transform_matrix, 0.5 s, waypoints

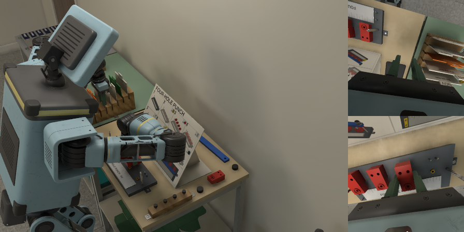R 320 -42 62, 0 0 -100, -1 -100 0, 36. L 340 295 182, 1 -1 -100, 1 100 -1, 30. Base. Camera -168 -1279 1280, 40 69 -60, 85 -53 -4
right matrix: 1.000 -0.007 -0.003 0.320 -0.007 -1.000 0.002 -0.042 -0.003 -0.002 -1.000 0.062; gripper: 0.036
left matrix: -1.000 0.008 0.008 0.340 0.008 1.000 -0.008 0.295 -0.008 -0.008 -1.000 0.182; gripper: 0.030
base: 0.000 0.000 0.000

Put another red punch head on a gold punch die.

right matrix: 1.000 -0.014 -0.003 0.322 -0.014 -1.000 0.002 -0.043 -0.003 -0.002 -1.000 0.045; gripper: 0.026
left matrix: -1.000 0.011 0.008 0.340 0.011 1.000 -0.007 0.295 -0.008 -0.007 -1.000 0.182
